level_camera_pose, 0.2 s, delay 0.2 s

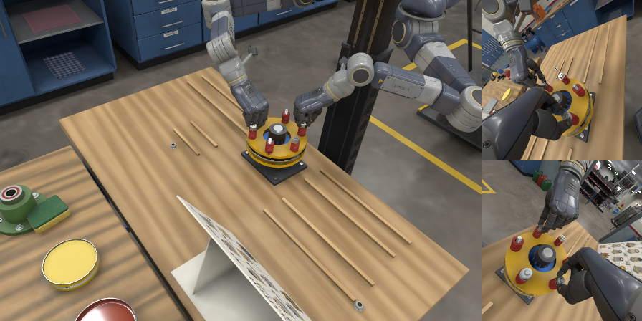R 69 739 918, 1 100 1, 76 0 -65, 2, tips 7 34 123, 18 58 125, 7 45 63, -10 43 56, -22 42 51. L 219 738 927, 0 100 0, 99 0 -14, 1, tips 23 -37 124, 15 -61 125, 7 -45 62, -10 -43 56, -22 -42 51. Base. Camera 896, 3 70 72, 100 -4 0
R517685480501600501576500435002t500500500i500500500m500500500r500500500l500500500 L555685482500600500599500486001t500500500i500500500m500500500r500500500l500500500 B500500500

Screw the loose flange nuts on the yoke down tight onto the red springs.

R517685479500600500569500428000t521538479i507464478 L554685482500600501597500476000t493465481i508538479l501501501
